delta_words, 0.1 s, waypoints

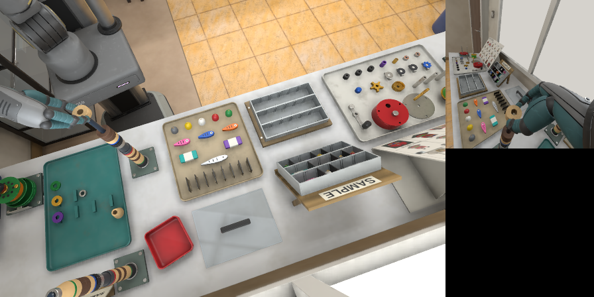R -283 352 207, 33 86 38, 75 0 -66, 15, tips 12 19 104, 13 56 105, 5 37 53. Base. Camera 1419, -5 93 35, 100 6 0

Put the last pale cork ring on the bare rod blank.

R right 1 down 1 tipaway 0 close 15t501510497i501489497m500500500 B500500500
